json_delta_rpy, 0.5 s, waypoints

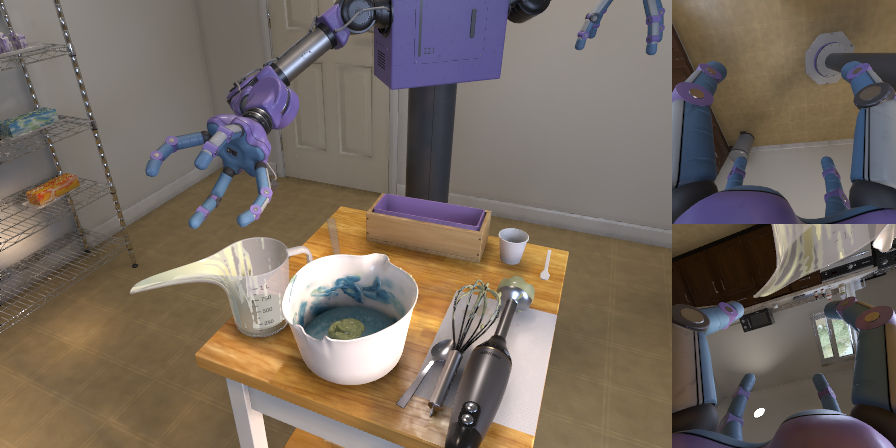R 702 -693 251, 77 -57 -29, 48 23 85, 151, tips 0 -85 179, 85 0 179, 0 85 179, -85 0 179. L 328 363 347, 0 0 -100, 0 -100 0, 195, tips 0 110 179, 110 0 179, 0 -110 179, -110 0 179. Camera 1495 -614 626, -85 16 -51, 21 98 -4

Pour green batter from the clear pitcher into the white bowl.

{"right": {"position": {"x": 6.9, "y": 22.5, "z": -3.7}, "rotation": {"roll": 13.8, "pitch": 17.0, "yaw": -2.4}, "thumb": {"thumb_x": 0.0, "thumb_y": 0.3, "thumb_z": -0.1}, "index": {"index_x": -0.4, "index_y": 0.0, "index_z": -0.5}, "middle": {"middle_x": 0.0, "middle_y": -0.4, "middle_z": -0.5}, "ring": {"ring_x": 0.4, "ring_y": 0.0, "ring_z": -0.5}}, "left": {"position": {"x": 0.2, "y": -0.1, "z": 0.0}, "rotation": {"roll": -0.1, "pitch": 0.0, "yaw": 0.0}}}
